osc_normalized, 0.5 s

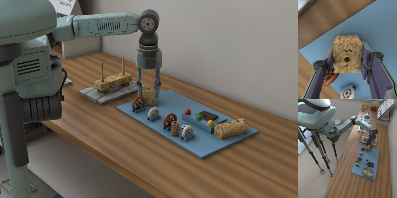R 667 98 57, 0 0 -100, 86 -51 0, 44. Base. Camera -169 -967 632, 56 72 -41, 79 -62 1

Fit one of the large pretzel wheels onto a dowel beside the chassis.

[0.000, 0.000, 0.000, 0.000, 0.000, 0.000, 0.04, 0.000, 0.000, 0.000]
